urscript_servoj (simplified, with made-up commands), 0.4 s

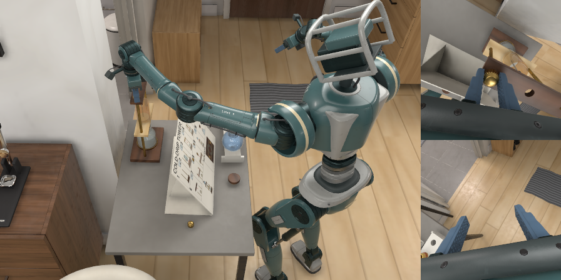R joints 51 52 -40 117 -132 87 41, 533 -250 328, 64 5 -77, 9 -100 0, 76. L joints 99 44 -84 39 -96 103 62, 572 481 372, 0 0 -100, 93 -38 0, 23. Torso joints 422. Base. Camera -552 974 1450, 54 -41 -74, -59 -81 2
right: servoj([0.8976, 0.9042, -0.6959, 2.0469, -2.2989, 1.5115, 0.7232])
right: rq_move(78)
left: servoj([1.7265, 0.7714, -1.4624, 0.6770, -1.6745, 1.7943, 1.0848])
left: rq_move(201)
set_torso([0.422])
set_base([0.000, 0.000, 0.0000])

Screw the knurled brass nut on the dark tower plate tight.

left: servoj([1.7288, 0.7756, -1.4694, 0.6836, -1.6674, 1.7897, 0.1821])
left: rq_move(255)
set_base([0.000, 0.000, 0.0001])
